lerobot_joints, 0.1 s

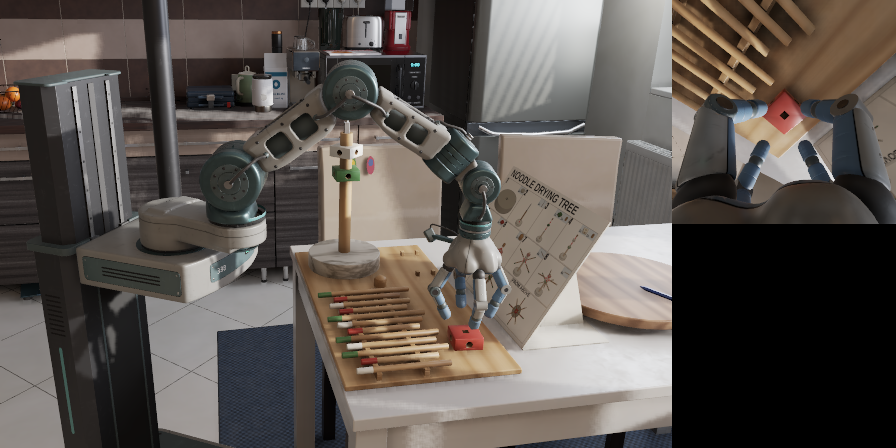R joints 10 -29 45 87 0 48 -8, 634 117 836, 0 0 -100, 89 46 0, 67, tips 0 -43 157, 43 0 157, 0 43 157, -43 0 157. Torso joints 582. Base. Camera 816 -1087 1439, -34 88 -34, 93 36 1
{"j1.pos": 10.2, "j2.pos": -29.1, "j3.pos": 45.5, "j4.pos": 86.7, "j5.pos": -0.3, "j6.pos": 48.4, "j7.pos": -8.1, "grip.pos": 42, "thumb_x.pos": 0.0, "thumb_y.pos": -42.8, "thumb_z.pos": 157.0, "index_x.pos": 42.6, "index_y.pos": 0.0, "index_z.pos": 157.4, "middle_x.pos": 0.0, "middle_y.pos": 42.9, "middle_z.pos": 157.5, "ring_x.pos": -42.7, "ring_y.pos": 0.0, "ring_z.pos": 157.4, "t1.pos": 582.3, "forward.pos": 0.0, "left.pos": 0.0, "turn_left.pos": 0.0}

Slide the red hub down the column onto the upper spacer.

{"j1.pos": 10.1, "j2.pos": -29.3, "j3.pos": 45.9, "j4.pos": 87.0, "j5.pos": -0.1, "j6.pos": 47.7, "j7.pos": -8.0, "grip.pos": 42, "thumb_x.pos": 0.0, "thumb_y.pos": -43.1, "thumb_z.pos": 156.9, "index_x.pos": 43.2, "index_y.pos": 0.0, "index_z.pos": 157.1, "middle_x.pos": 0.0, "middle_y.pos": 43.7, "middle_z.pos": 157.3, "ring_x.pos": -43.6, "ring_y.pos": 0.0, "ring_z.pos": 157.3, "t1.pos": 582.2, "forward.pos": 0.0, "left.pos": 0.1, "turn_left.pos": 0.0}
